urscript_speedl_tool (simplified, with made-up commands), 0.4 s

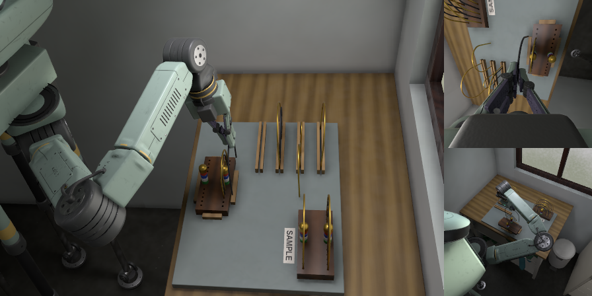R -79 927 881, 25 97 -2, -96 25 9, 2. Base. Camera 1126, -7 74 67, 100 10 0

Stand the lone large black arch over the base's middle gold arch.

speedl(in_tool([0.007, 0.037, 0.023, 0.00, 0.01, 0.02]), a=5)
rq_move(255)
set_base([0.000, 0.000, 0.000])
